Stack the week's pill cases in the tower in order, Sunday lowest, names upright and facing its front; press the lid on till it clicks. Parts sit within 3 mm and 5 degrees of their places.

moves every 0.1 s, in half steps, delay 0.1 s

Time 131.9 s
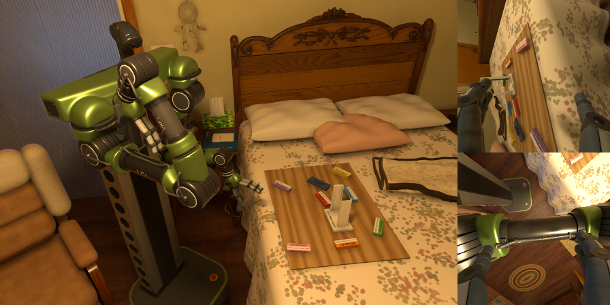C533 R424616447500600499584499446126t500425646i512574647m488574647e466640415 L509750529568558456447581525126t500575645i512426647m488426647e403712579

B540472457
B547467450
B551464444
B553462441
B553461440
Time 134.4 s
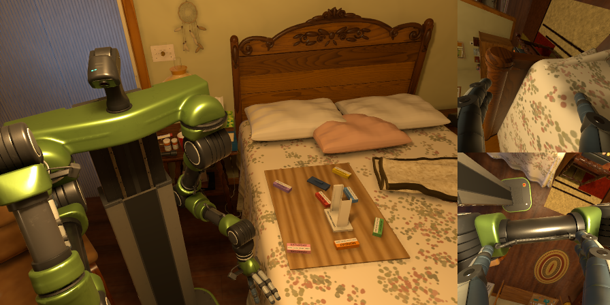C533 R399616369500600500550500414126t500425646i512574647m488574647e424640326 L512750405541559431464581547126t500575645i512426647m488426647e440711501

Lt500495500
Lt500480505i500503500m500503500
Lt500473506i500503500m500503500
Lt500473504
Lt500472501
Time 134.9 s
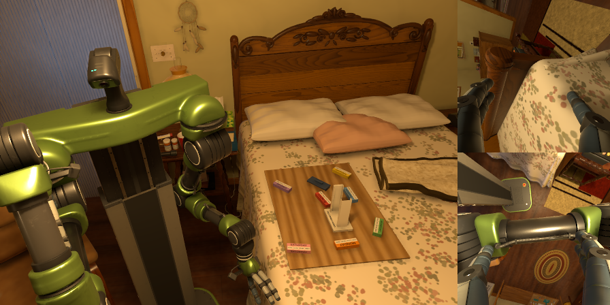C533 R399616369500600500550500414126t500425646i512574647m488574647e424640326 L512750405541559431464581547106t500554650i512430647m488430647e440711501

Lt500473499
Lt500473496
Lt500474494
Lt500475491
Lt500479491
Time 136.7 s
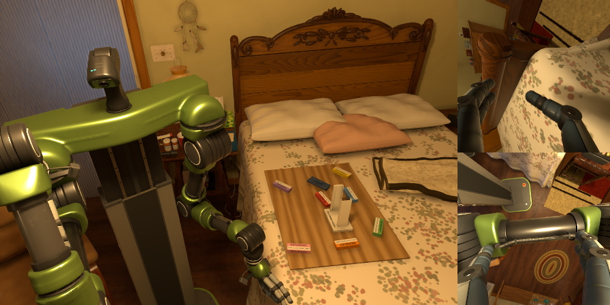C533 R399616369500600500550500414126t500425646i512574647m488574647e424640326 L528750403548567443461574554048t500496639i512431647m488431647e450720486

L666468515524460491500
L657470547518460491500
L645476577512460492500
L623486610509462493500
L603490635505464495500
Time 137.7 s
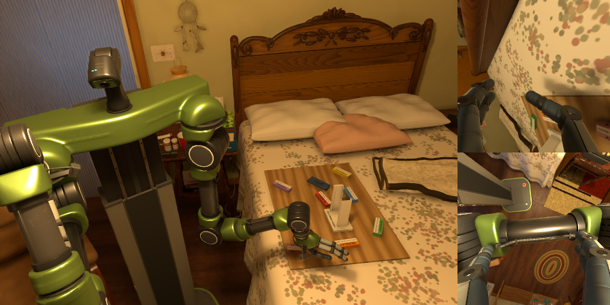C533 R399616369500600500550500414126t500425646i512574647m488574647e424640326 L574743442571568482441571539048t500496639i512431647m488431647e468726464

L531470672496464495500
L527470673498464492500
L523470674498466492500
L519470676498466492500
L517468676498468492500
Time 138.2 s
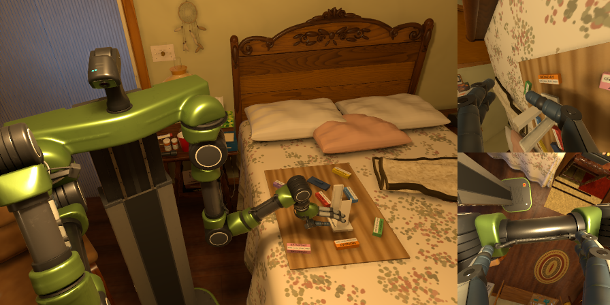C533 R399616369500600500550500414126t500425646i512574647m488574647e424640326 L581736480576565499437575521048t500496639i512431647m488431647e474726463

L515470675498468492500
L513474675498468492500
L513480675496468495500
L515488675495468497500
L517502676493470504500
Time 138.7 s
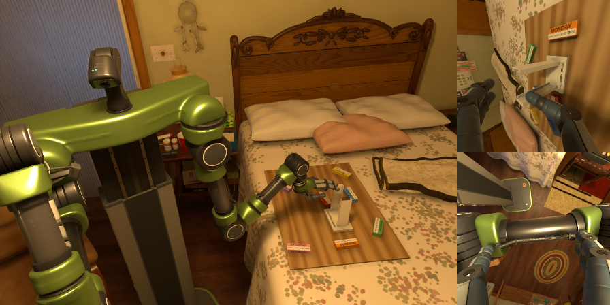C533 R400616369500600500550500414126t500425646i512574647m488574647e424640326 L585732516577562514437577504048t500496639i512431647m488431647e487724471

L521520673490472509500
L524550662485474521500
L529578644482476530500
L531606614479480542500
L533624584477484550500
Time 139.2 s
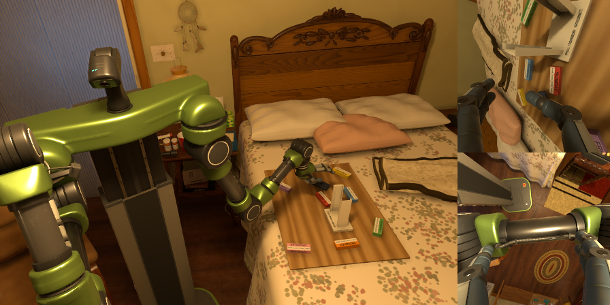C533 R400616369500600500550500414126t500425646i512574647m488574647e424640326 L590743548564575519427566485048t500496639i512431647m488431647e504717489

L526626553474488555500
L518618526477490557500
L505594505480492554500
L497570490484492546500
L492540488490496532500
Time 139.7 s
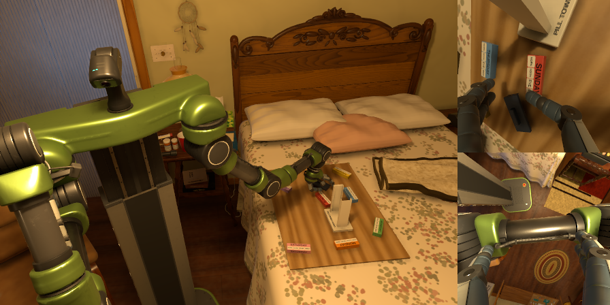C533 R400616369500600500550500414126t500425646i512574647m488574647e424640326 L594766554530595509410532471048t500496639i512431647m488431647e524700502

hold
hold
hold
hold
hold
hold
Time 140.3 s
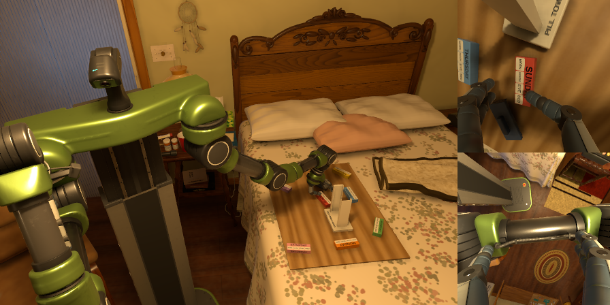C533 R400616369500600500550500414126t500425646i512574647m488574647e424640326 L593769553523597508408524470048t500496639i512431647m488431647e528696504

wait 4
L496498499
hold
hold
hold
L495500497
L492504494
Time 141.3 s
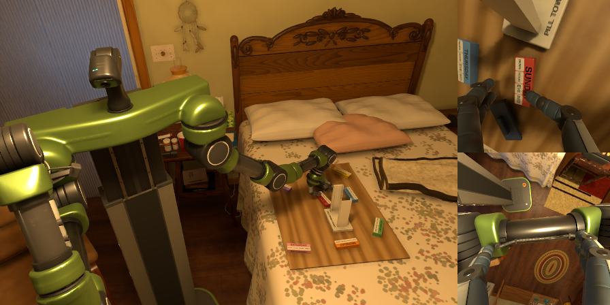C533 R400616369500600500550500414126t500425646i512574647m488574647e424640326 L593769553523597508408524470048t500496639i512431647m488431647e527697504

L492510494
L494518493
L495532495
L497544497
L498542501
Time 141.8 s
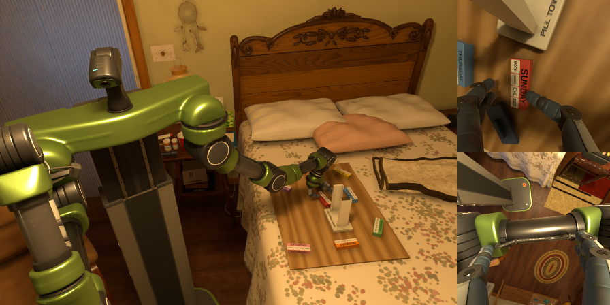C533 R400616369500600500550500414126t500425646i512574647m488574647e424640326 L592773552523597508408524470048t500496639i512431647m488431647e527697503

L498534501
L498520501500498500500
L496512501
L496506501
hold
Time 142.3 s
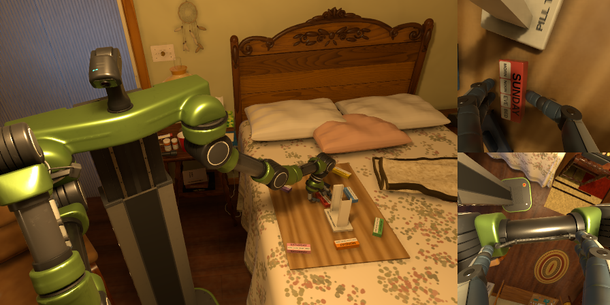C533 R400616369500600500550500414126t500425646i512574647m488574647e424640326 L592779552523597508408524469048t500496639i512431647m488431647e528695504

L498500501
hold
hold
Lt500495496i500504500m500504500
Li500514503m500514503
Li500519504m500519504
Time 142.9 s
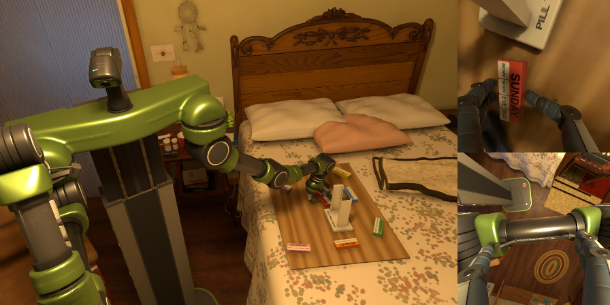C533 R400616369500600500550500414126t500425646i512574647m488574647e424640326 L592779552523597508408524469041t500493636i512435647m488435647e529695504

Lt500498499i500519503m500519503
Li500517502m500517502
Lt500497499i500519501m500519501
Lt500494498i500519501m500519501
Lt500491495i500519500m500519500
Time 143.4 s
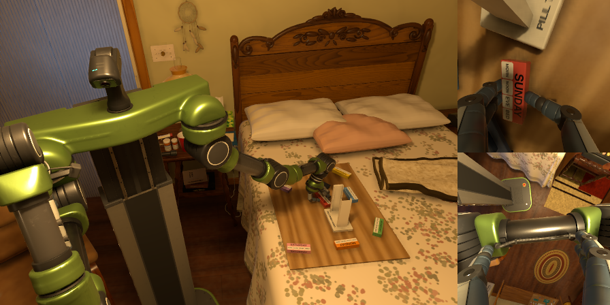C533 R400616369500600500550500414126t500425646i512574647m488574647e424640326 L592779552523597508408524469029t500495637i512448650m488448650e529695504

Lt500487493i500519500m500519500
Lt500484489
Lt500483487
hold
hold
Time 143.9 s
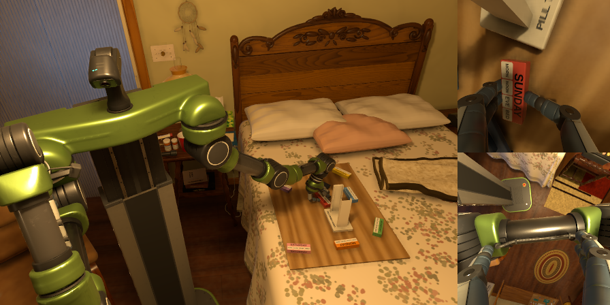C533 R400616369500600500550500414126t500425646i512574647m488574647e424640326 L592779552523597508408524469028t500493636i512448650m488447650e529695504

hold
L498480501
L497458503500498500500
L494436523498484494500
L487428543495464491500
L488426566496438485500
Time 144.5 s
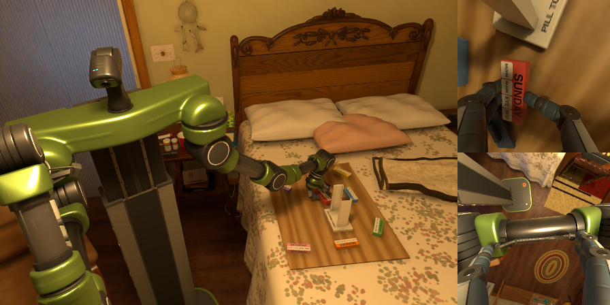C533 R400616369500600500550500414126t500425646i512574647m488574647e424640326 L591771554524597509411526462028t500493636i512448650m488447650e526697505

L490428576496418485500
L507426562501406487500
L522422541504402493500
L536416517506400498500
L539408499504398501500
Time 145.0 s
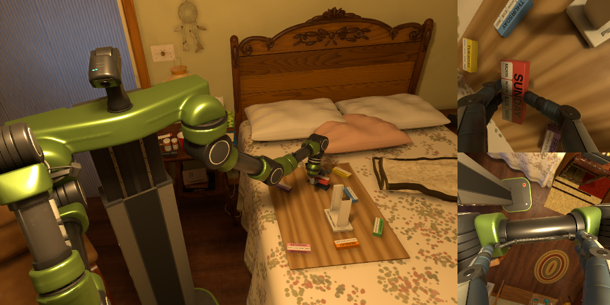C533 R400616369500600500550500414126t500425646i512574647m488574647e424640326 L593758566522595523447532421028t500493636i512448650m488447650e525695509

L538400487502396501500
L533398476502396501500
L531398464501396502500
L530400452499396502500
L530406437499396502500
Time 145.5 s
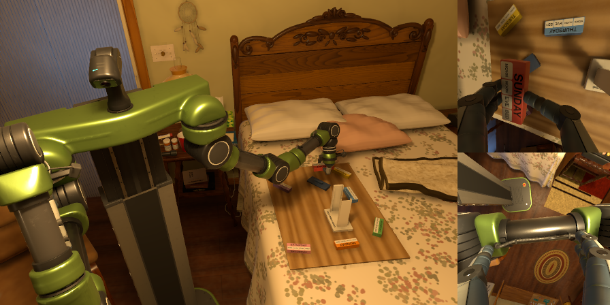C533 R400616369500600500550500414126t500425646i512574647m488574647e424640326 L601736561497594534519534408028t500493636i512448650m488447650e531691507

L530414425499396502500
L531426412498396501500
L531438406498396499500
L533462397495396497500
L534486393494398493500
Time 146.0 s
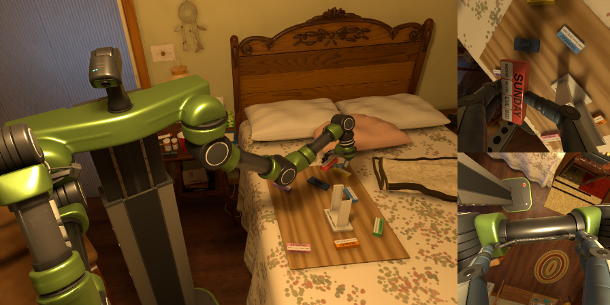C533 R400616369500600500550500414126t500425646i512574647m488574647e424640326 L607722544475594521576533444028t500493636i512448650m488447650e537690500

L533514391493402491500
L532534395495410489500
L527544407495422489500
L522544425497436488500
L513530451498458492500
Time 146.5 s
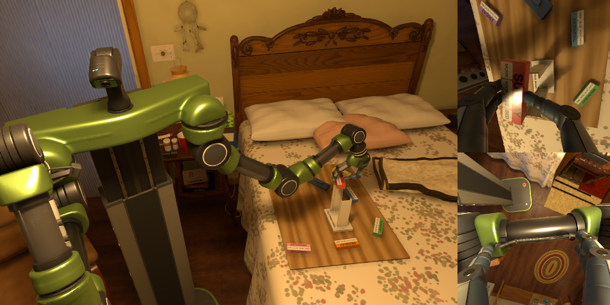C533 R400616369500600500550500414126t500425646i512574647m488574647e424640326 L614727524473596503596527493028t500493636i512448650m488447650e536694492

hold
hold
hold
hold
hold
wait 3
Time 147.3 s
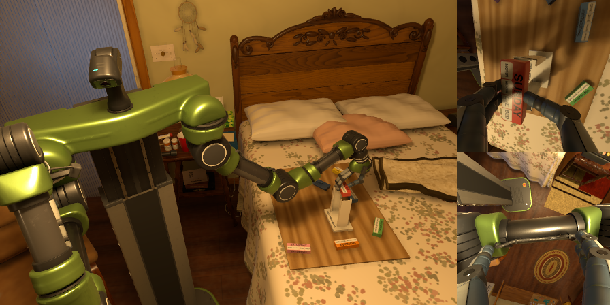C533 R400616369500600500550500414126t500425646i512574647m488574647e424640326 L615730519476597499597525506028t500493636i512448650m488447650e535697488

L498510501
L500520500
L500528500
L500526500499498498500
L498526501
L498526501
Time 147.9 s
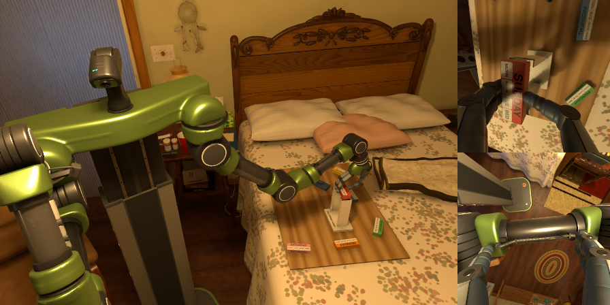C533 R400616369500600500550500414126t500425646i512574647m488574647e424640326 L616734519476597498597524507028t500493636i512448650m488447650e534698488

L496536501
L496548501
L496572501
L498592501
L498608501
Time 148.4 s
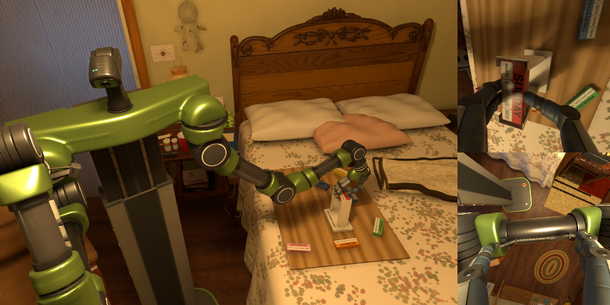C533 R400616369500600500550500414126t500425646i512574647m488574647e424640326 L616742519476597498597524507028t500493636i512448650m488447650e533700488

L498614501
L498606501
L496596501
L496578501
L496562501
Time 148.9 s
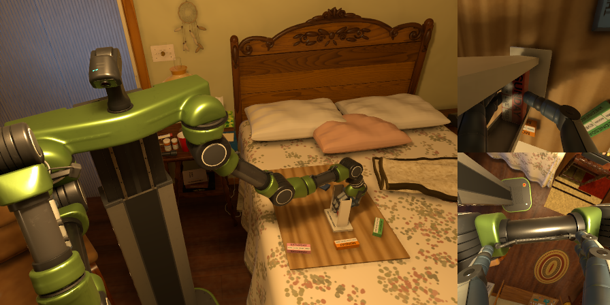C533 R400616369500600500550500414126t500425646i512574647m488574647e424640326 L616767520476597498597524507028t500493636i512448650m488447650e532700487

L498542501
L498526499
L498512499
hold
hold
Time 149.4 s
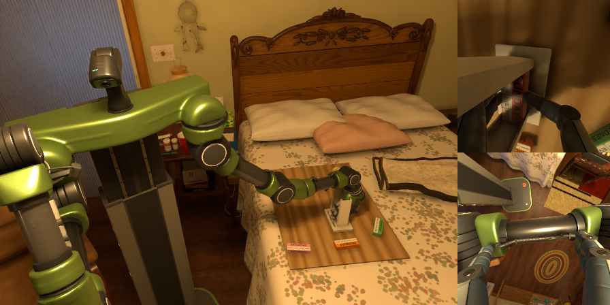C533 R400616369500600500550500414126t500425646i512574647m488574647e424640326 L616774519476597498597524507028t500493636i512448650m488447650e533700488

hold
hold
Lt500507504i500493500m500493500
Lt500511507
Lt500514508i500492499m500492499
Lt500509505i500491499m500491499
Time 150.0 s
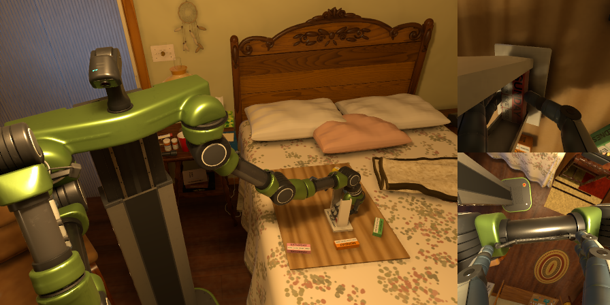C533 R400616369500600500550500414126t500425646i512574647m488574647e424640326 L616774519476597498597524507040t500499640i512442650m488442650e533700487

Lt500501500i500490498m500490498
Lt500495497
L498502501t500492495i500496499m500496499
hold
Li500499499m500499499
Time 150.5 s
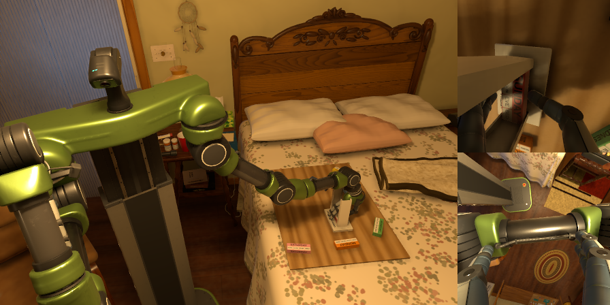C533 R400616369500600500550500414126t500425646i512574647m488574647e424640326 L616774519476597498597524507047t500496638i512432648m488432648e533700488

Lt500499499
hold
hold
hold
L496478501
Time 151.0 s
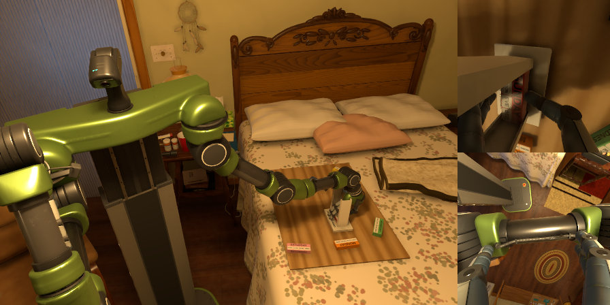C533 R400616369500600500550500414126t500425646i512574647m488574647e424640326 L616774519476597498597524507046t500495637i512432648m488431648e533700488

L496454501
L496424501
L498402501
L498380501
L498366501
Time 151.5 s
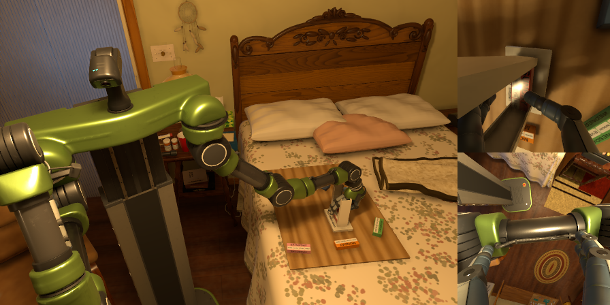C533 R400616369500600500550500414126t500425646i512574647m488574647e424640326 L616762519477597498597523507046t500494637i512431648m488431648e531701487

L498350501i500500499m500500499
L499340496499504502500
L505346465499516504500
L509364429502534508500
L513404384503552512500i500499500
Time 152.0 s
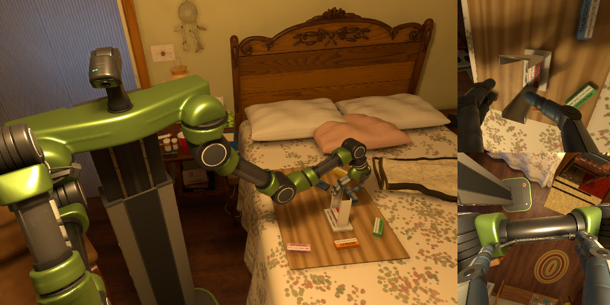C533 R400616369500600500550500414126t500425646i512574647m488574647e424640326 L616735518476597499597524505045t500494637i512432647m488432647e534699488

L510446354504566513500
L504494339501576512500
L495532339501582510500
L486574356498586507500
L477604376495590505500
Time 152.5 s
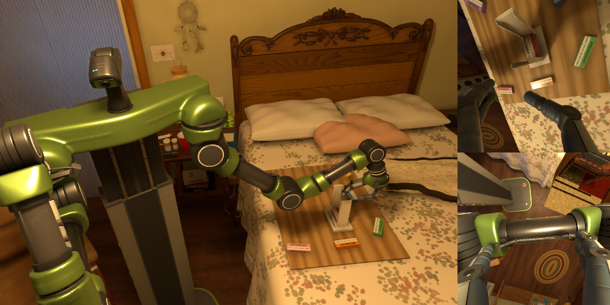C533 R400616369500600500550500414126t500425646i512574647m488574647e424640326 L618727488472595515585532458046t500494637i512431647m488431647e537699472

L471630404492594500500
L464646431491596498500
L460650462490594495500
L461642486490588495500
L463620509490574493500
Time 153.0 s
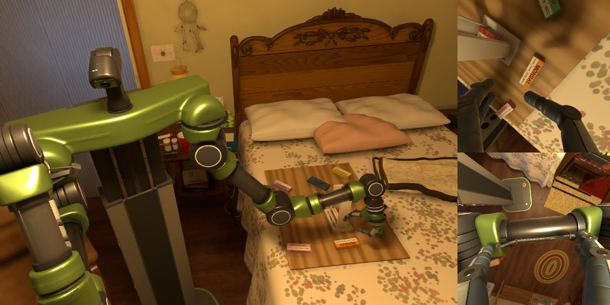C533 R400616369500600500550500414126t500425646i512574647m488574647e424640326 L612754472486596526540530413046t500494637i512431647m488431647e526709467

L469596521490556495500
L477560521493534496500
L487530514497518497500
hold
hold
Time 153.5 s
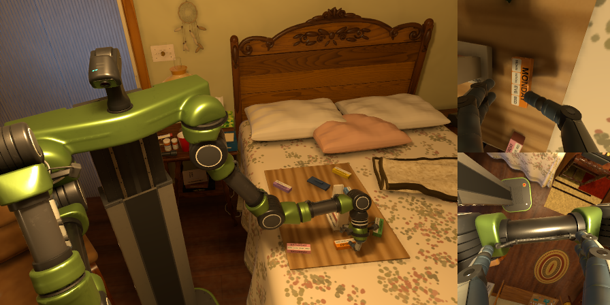C533 R400616369500600500550500414126t500425646i512574647m488574647e424640326 L608770474497597524512524404046t500494637i512431647m488431647e521712469

hold
hold
hold
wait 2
L500508500
L500518500
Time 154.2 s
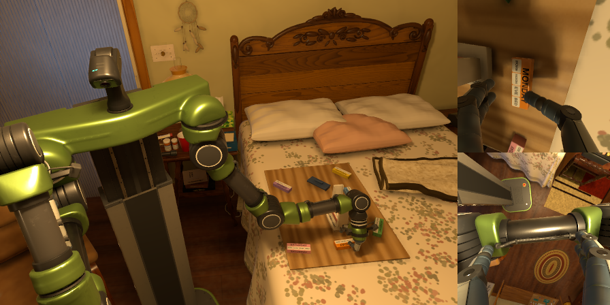C533 R400616369500600500550500414126t500425646i512574647m488574647e424640326 L608771475497597524511524404046t500494637i512431647m488431647e521712469

L500528500498498501500
L500532500
L499530502
L499526502
L498518501
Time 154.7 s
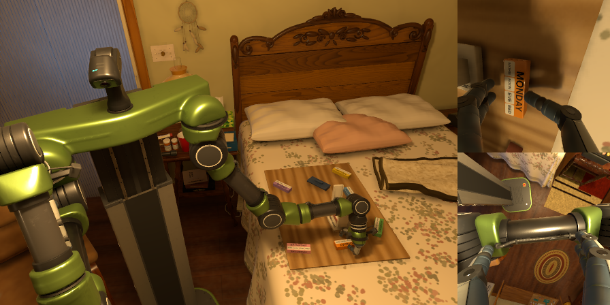C533 R400616369500600500550500414126t500425646i512574647m488574647e424640326 L608777475496597523512524404046t500494637i512431647m488431647e522712469

L498512501
L498506501
hold
hold
hold
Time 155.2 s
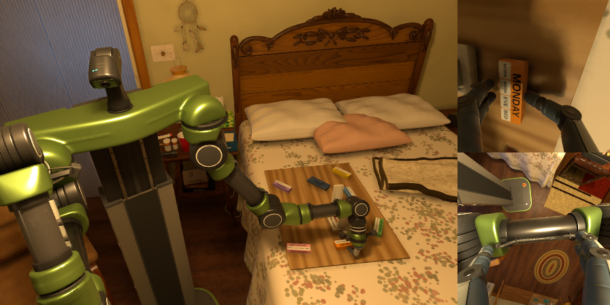C533 R400616369500600500550500414126t500425646i512574647m488574647e424640326 L608779475497597523512524404046t500494637i512431647m488431647e522711469

Lt500495497i500505500m500506500
Lt500496498i500514503m500516503
Li500519504m500519504
Li500519503m500519503
Li500518502m500519502
Li500519501m500519501
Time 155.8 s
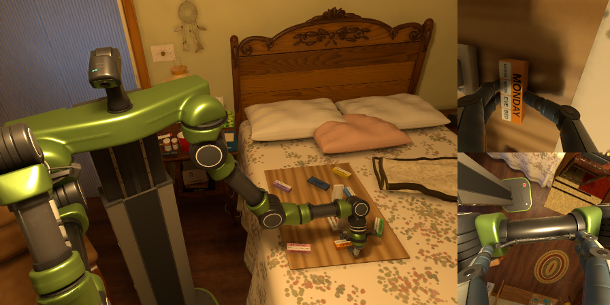C533 R400616369500600500550500414126t500425646i512574647m488574647e424640326 L608779475497597524512524404030t500493636i512446650m488446650e522711469

Lt500495497i500519501m500519501
Lt500492495i500519501m500519501
Lt500489492i500519500m500519500
Lt500486490
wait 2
L496480499
L498458499
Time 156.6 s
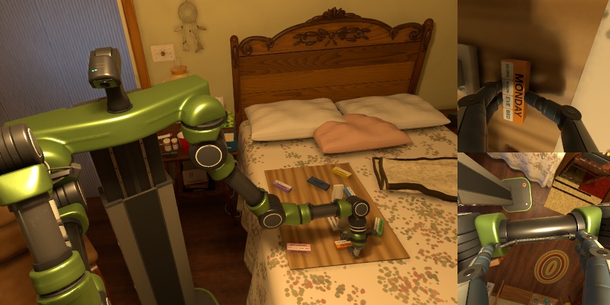C533 R400616369500600500550500414126t500425646i512574647m488574647e424640326 L608779475497597524512524404028t500494636i512448650m488448650e522711469

L505428490502492499500
L516408483504482501500
L529390477506466500500
L540376478506454500500
L546360493508440500500
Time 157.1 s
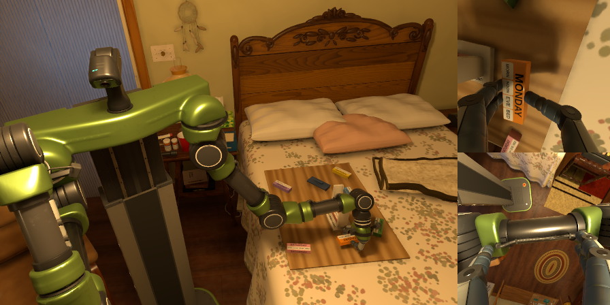C533 R400616369500600500550500414126t500425646i512574647m488574647e424640326 L611763472494597525523526406028t500494636i512449650m488449650e525709467

L549348513508430498500
L548342536507424496500
L541344557507422496500
L529356585505418495500
L516376612503414495500
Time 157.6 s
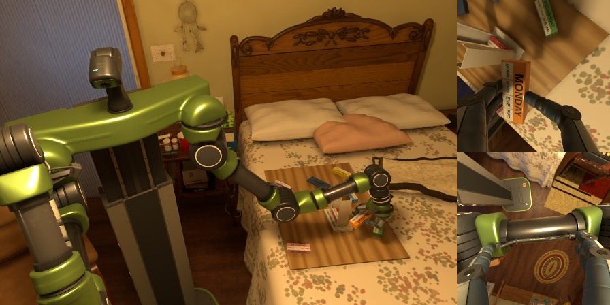C533 R400616369500600500550500414126t500425646i512574647m488574647e424640326 L621733477483595524565530430028t500494636i512449650m488449650e538699470

L496418638499410496500
L482458655497410497500
L471506654495416495500
L468538642493424496500
L467552618493438496500
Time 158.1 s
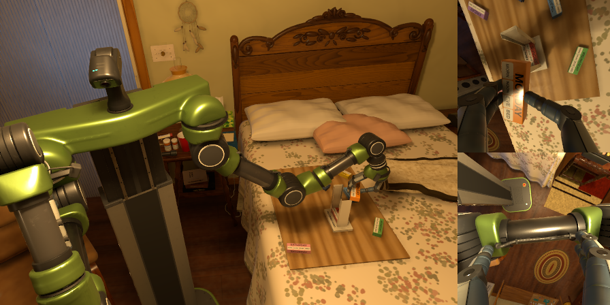C533 R400616369500600500550500414126t500425646i512574647m488574647e424640326 L619721505474596509594527481028t500494636i512449650m488449650e539695483

L472552591495452495500
L479536556497470497500
hold
L495504510
hold
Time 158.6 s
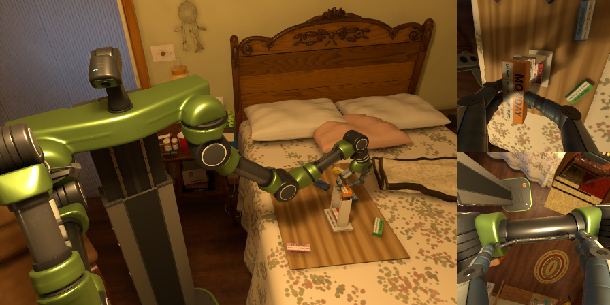C533 R400616369500600500550500414126t500425646i512574647m488574647e424640326 L615730519475597498597525506028t500494636i512449650m488449650e535697489

hold
hold
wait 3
L498508499499500498500
L498518499498500499500
L496524501
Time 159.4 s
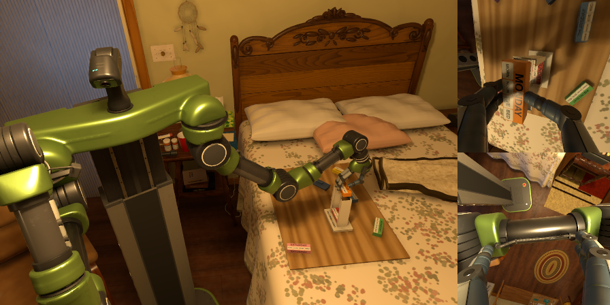C533 R400616369500600500550500414126t500425646i512574647m488574647e424640326 L615731519476597498597524507028t500494636i512449650m488449650e535697488

L496524501
L496524501
L498526501
L498532501
L498542501
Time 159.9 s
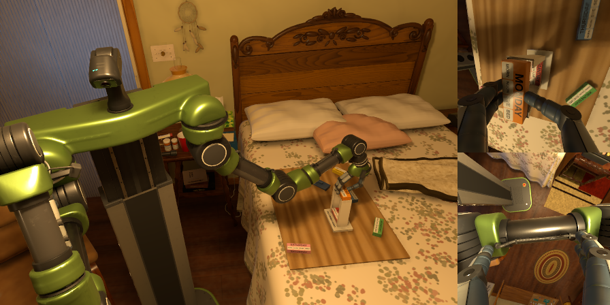C533 R400616369500600500550500414126t500425646i512574647m488574647e424640326 L615736519476597497597524506028t500494636i512449650m488449650e534699488

L496562501
L498578501
L496592501
L498596501
L496592501
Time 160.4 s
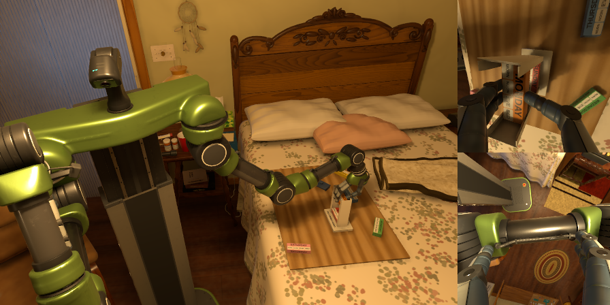C533 R400616369500600500550500414126t500425646i512574647m488574647e424640326 L615751519475597497597525506028t500494636i512449650m488449650e532700488

L496582501
L496566501
L498552501
L498534501
L498522501
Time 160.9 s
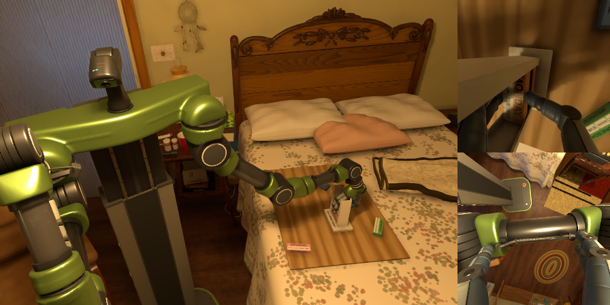C533 R400616369500600500550500414126t500425646i512574647m488574647e424640326 L615766520475597497597525506028t500494636i512449650m488449650e532700488

hold
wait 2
L498498499
hold
hold
Lt500507505i500492500m500492500
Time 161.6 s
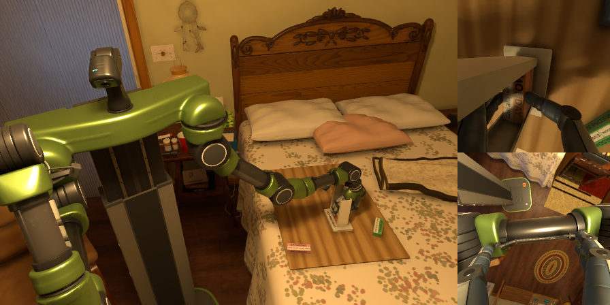C533 R400616369500600500550500414126t500425646i512574647m488574647e424640326 L615769519476597497597524506028t500494636i512449650m488449650e532700487

Lt500511507i500491500m500491500
Lt500514508i500490499m500490499
Lt500508504i500489498m500489498
Lt500497498i500489497m500489497
Lt500492495i500492497
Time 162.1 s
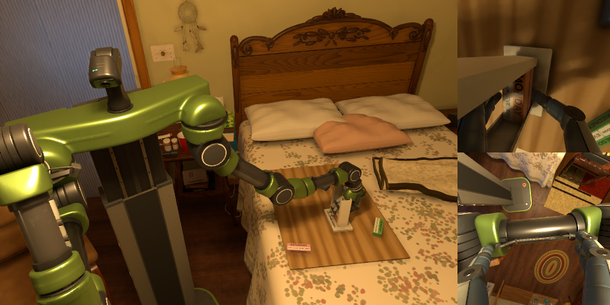C533 R400616369500600500550500414126t500425646i512574647m488574647e424640326 L615768519476597497597524506052t500506644i512436649m488436649e532700487

Lt500492496i500496498m500496498
Lt500495498i500499499m500499499
Lt500497499
hold
hold
